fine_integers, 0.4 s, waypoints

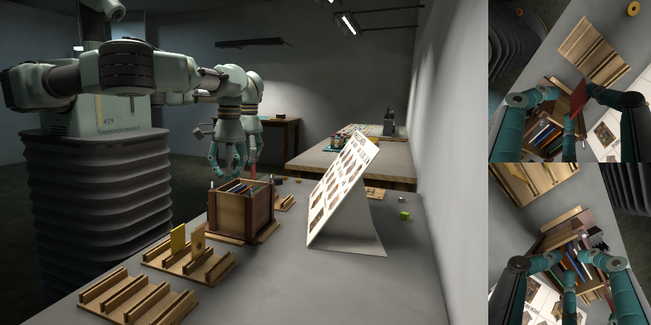R 461 32 174, -3 0 -100, -53 85 2, 26, tips 0 -21 146, 18 11 147, -18 11 146. L 421 240 172, 0 0 -100, 32 95 0, 47, tips 0 34 146, 21 -12 144, -30 -19 147. Base. Camera 856 -673 387, -43 88 -22, 90 44 1
46064,3189,17449,8591,-29929,-179,2591,0,-2053,14605,1812,1078,14650,-1845,1055,14627,42071,24012,17178,-5072,-30960,-4,4690,0,3423,14642,2112,-1222,14425,-3042,-1873,14693,0,0,0

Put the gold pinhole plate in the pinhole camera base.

48752,-10072,16386,8538,-29960,-116,2606,0,-1977,14605,1820,1093,14646,-1810,1032,14624,42088,23919,17199,-5160,-30959,-25,3202,0,2689,14457,2043,-1162,14405,-2297,-844,14394,31,5,0
